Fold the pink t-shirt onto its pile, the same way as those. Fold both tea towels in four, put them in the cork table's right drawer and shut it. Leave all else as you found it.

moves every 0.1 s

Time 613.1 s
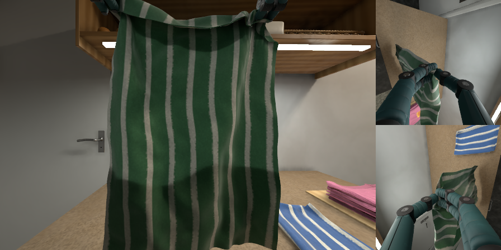C500 R538447306500578563500563422000t500491645i512503646m488505646e604434258 L465444306500578563500437578000t500499644i512490648m488484645e400432256 E500500

R499501464487500500500e502481480 L500500463488500500500e497480479
R499502465487500500500e501486485 L500501465488500500500e498483481
R500503467488500501500e501490489 L500501467487500500500e499488485
R500504471488500500500e501491489 L500502471487500500500e500488487
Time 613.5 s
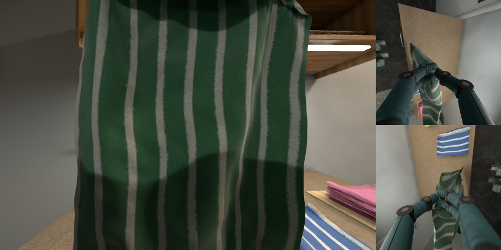C500 R538448290500588548500548412000t500491645i512502646m488505646e605427251 L465445290500588548500452588000t500499644i512490648m488484645e399425248 E500500

R500505476487500500500e499493493 L500503476487500500500e501492492
R499507479487500500500e499497498 L500504479487500500500e502497498
R500518483485500500500e501504503 L500516483485500500500e499502504
R500527486485500500500 L500526486485500500500
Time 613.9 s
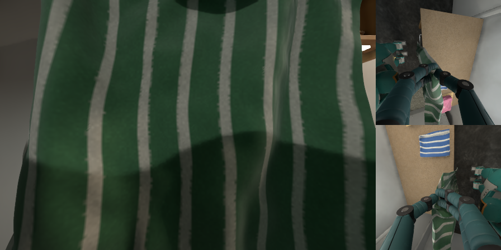C500 R538453280500596529500529404000t500491645i512502646m488505646e605426249 L465448280500596529500471596000t500499644i512490648m488484645e399423246 E500500

R500532492487500500500 L500531492487500500500
R500535497490500500500 L500533497490500500500
R500534499493500501500 L500534500494500500500
R500533500496500501500e506511504 L500534501496500500500
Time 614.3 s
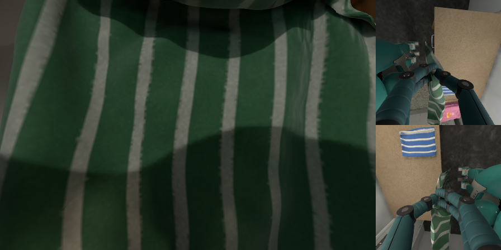C500 R538468277500599513500513401000t500491645i512502646m488505646e607432253 L465463277500599514500486599000t500499644i512490648m488484645e397428250 E500500

R500534501498499500500e506510503 L500534501497500500500
R500532502498499500500e503510505 L500531502498500500500
R500520502 L500520502
hold
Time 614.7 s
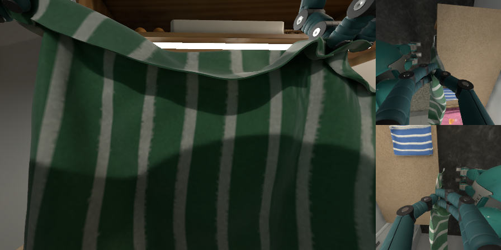C500 R538480277500599510500510401000t500491645i512502646m488505646e609436254 L465475277500599511500489599000t500499644i512490648m488484645e395433252 E500500

hold
hold
hold
hold
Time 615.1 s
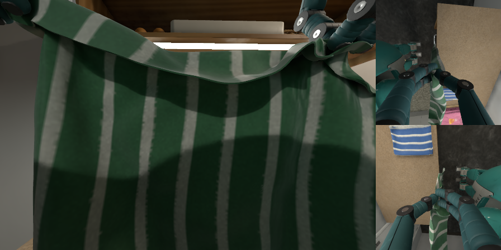C500 R538480277500599511500511401000t500491645i512502646m488505646e609436254 L465475277500599511500489599000t500499644i512490648m488484645e395433252 E500500

R500501501 L500501501
R500501501
hold
hold
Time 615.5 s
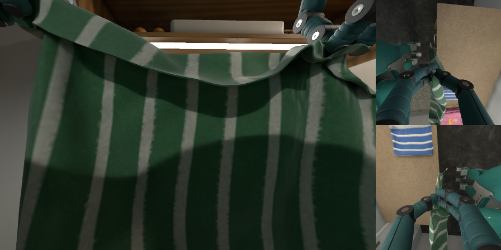C500 R538481278500599511500511401000t500491645i512502646m488505646e609436255 L465476278500599511500489599000t500499644i512490648m488484645e394433252 E500500

hold
E500501
E500514
E500541
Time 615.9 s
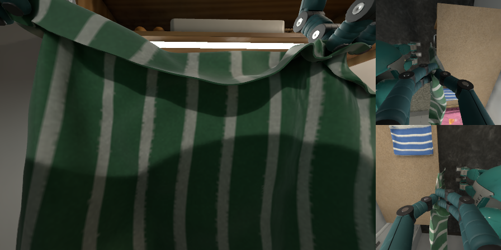C501 R538481278500599511500511401000t500491645i512502646m488505646e609436255 L465475278500599511500489599000t500499644i512490648m488484645e395433252 E500500

E500573
E500596
E500600
E500583
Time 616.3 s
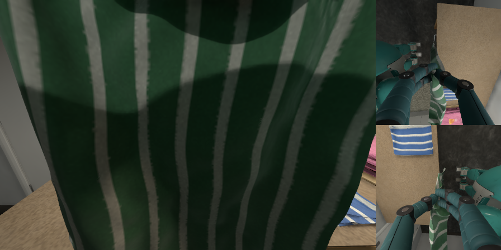C522 R538472277500599511500511401000t500491645i512502646m488505646e609427254 L465467277500599511500489599000t500499644i512490648m488484645e395424251 E500521

E500552
hold
hold
hold
